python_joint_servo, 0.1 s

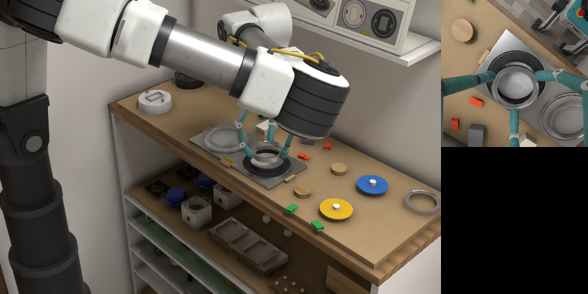R joints 58 52 -80 121 65 -87 -29, 472 -206 925, 0 -1 -100, -12 99 -1, 68, tips 0 -39 199, 35 21 200, -35 20 199. Torso joints 497. Base. Camera -375 -1000 1688, 56 63 -55, 74 -67 -2
arm.servo_j([1.014, 0.915, -1.398, 2.107, 1.130, -1.520, -0.511])
arm.gripper.move(0.068)
arm.move_thumb(0.000, -0.039, 0.199)
arm.move_index(0.035, 0.021, 0.200)
arm.move_middle(-0.035, 0.020, 0.199)
torso.move(0.497)
base.move(0.000, 0.000, 0.000)

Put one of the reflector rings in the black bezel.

arm.servo_j([1.004, 0.912, -1.403, 2.098, 1.118, -1.509, -0.513])
arm.gripper.move(0.053)
arm.move_thumb(0.000, -0.032, 0.198)
arm.move_index(0.025, 0.016, 0.198)
arm.move_middle(-0.026, 0.015, 0.198)
